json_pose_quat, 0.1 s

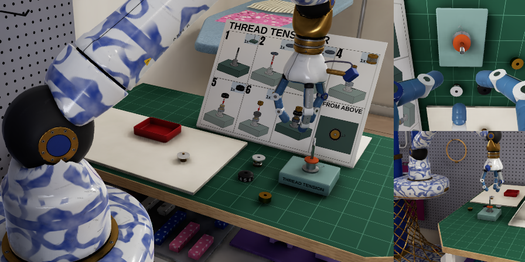R 593 -169 139, 0 0 -100, -87 49 0, 44, tips 0 -30 147, 26 15 147, -26 15 147. Base. Camera -349 -438 551, 80 43 -42, 49 -87 2
{"arm": {"position": [0.593, -0.169, 0.139], "rotation": [0.003, -0.506, 0.863, 0.001], "gripper": 0.044, "thumb": [0.000, -0.030, 0.147], "index": [0.026, 0.015, 0.147], "middle": [-0.026, 0.015, 0.147]}, "base": [0.000, 0.000, 0.000]}

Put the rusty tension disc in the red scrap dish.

{"arm": {"position": [0.590, -0.205, 0.132], "rotation": [0.002, -0.504, 0.864, 0.000]}}
